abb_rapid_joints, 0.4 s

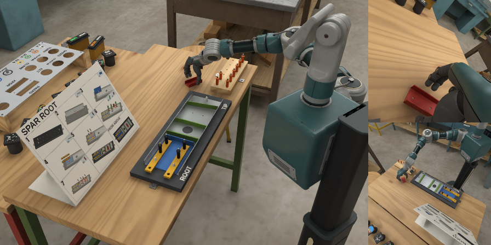R joints 91 26 -109 64 66 -45 56, 749 -113 29, 4 0 -100, 100 -2 4, 54, tips 15 12 124, 24 81 125, 7 81 125, -10 40 66, -22 39 60. Torso joints 694. Base. Camera -437 768 1013, 63 -44 -64, -58 -82 0
MoveAbsJ [90.7,25.5,-109.3,64.1,65.7,-45.3,56.3], vmax, fine, tool0;
g_MoveTo 54.2;
Set_thumb [14.6,11.9,124.5];
Set_index [24.0,81.2,125.3];
Set_middle [6.7,81.0,125.2];
Set_ring [-10.1,40.3,66.0];
Set_little [-21.6,38.7,59.6];
Set_torso [693.6];
Set_base [0.0,0.0,0.0];

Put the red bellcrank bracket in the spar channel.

MoveAbsJ [89.5,25.3,-109.4,63.6,64.5,-44.5,57.0], vmax, fine, tool0;
g_MoveTo 54.3;
Set_thumb [14.6,12.0,124.5];
Set_index [23.7,81.9,125.3];
Set_middle [6.7,81.7,125.2];
Set_ring [-10.1,40.4,66.1];
Set_little [-21.3,38.7,59.7];
